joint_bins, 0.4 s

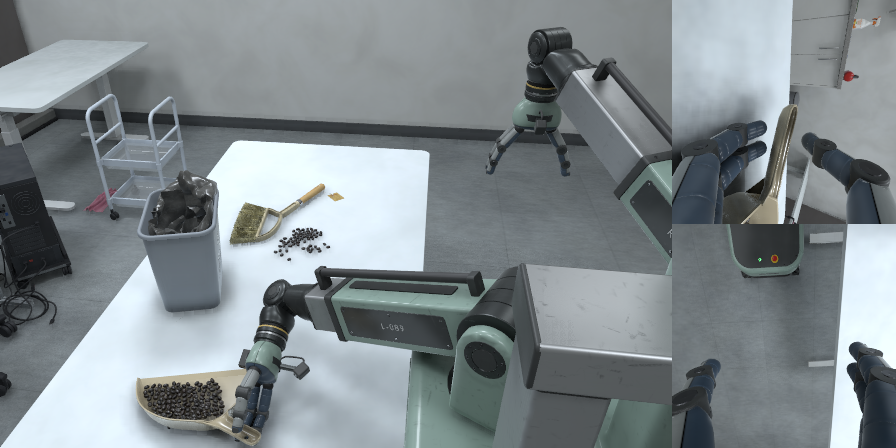R joints -28 113 182 0 -113 -62, 536 94 307, 0 0 -100, 0 100 0, 126, tips 0 -75 146, 12 74 147, -12 74 147. L joints 62 68 42 -61 -101 -60, 26 568 47, -92 8 -37, -37 3 93, 35, tips 0 27 146, 12 -25 147, -12 -25 147. Torso joints 553. Camera -549 305 832, 83 14 -53, 16 -99 -1

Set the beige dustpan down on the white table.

128 128 128 128 128 128 255 128 128 128 128 128 128 128 128 128 128 128 128 128 128 128 50 128 123 128 128 132 128 128 132 128 128
